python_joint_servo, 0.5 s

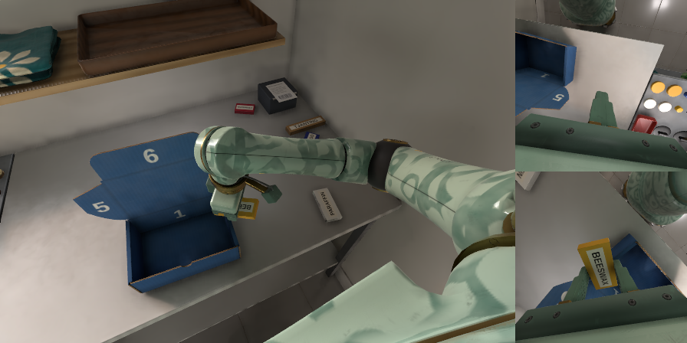R joints 53 30 -64 114 97 -134 69, 418 -129 133, 12 -6 -99, -75 64 -13, 45. L joints 54 52 -35 112 129 -137 90, 452 283 255, 4 -15 -99, 13 98 -15, 0. Torso joints 331. Base. Camera 136 -36 621, 55 -29 -78, -47 -88 0
right.servo_j([0.927, 0.524, -1.115, 1.998, 1.696, -2.336, 1.200])
right.gripper.move(0.045)
left.servo_j([0.946, 0.904, -0.615, 1.949, 2.246, -2.396, 1.573])
left.gripper.move(0.000)
torso.move(0.331)
base.move(0.000, 0.000, 0.000)

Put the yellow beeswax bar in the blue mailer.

right.servo_j([0.919, 0.268, -1.124, 1.810, 1.565, -2.323, 0.645])
right.gripper.move(0.041)
left.servo_j([0.945, 0.903, -0.615, 1.950, 2.245, -2.395, 1.573])
